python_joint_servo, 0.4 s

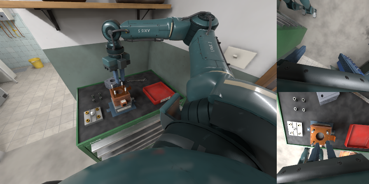R joints 127 57 -117 108 -70 89 46, 424 -274 200, 0 1 -100, 0 -100 -1, 22. L joints 1 116 14 106 119 -96 21, 351 415 275, 0 0 -100, 0 100 0, 110. Torso joints 488. Base. Head -46 42. Camera 88 -60 463, 52 -53 -67, -72 -70 0
right.servo_j([2.215, 0.993, -2.039, 1.888, -1.223, 1.547, 0.812])
right.gripper.move(0.022)
left.servo_j([0.016, 2.022, 0.244, 1.858, 2.080, -1.671, 0.366])
left.gripper.move(0.110)
torso.move(0.488)
base.move(0.000, 0.000, 0.000)
head.move(-0.800, 0.730)

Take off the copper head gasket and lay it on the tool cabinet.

right.servo_j([2.242, 1.140, -2.103, 1.932, -1.291, 1.564, 1.054])
right.gripper.move(0.016)
left.servo_j([0.015, 2.023, 0.244, 1.856, 2.080, -1.671, 0.364])
head.move(-0.798, 0.730)
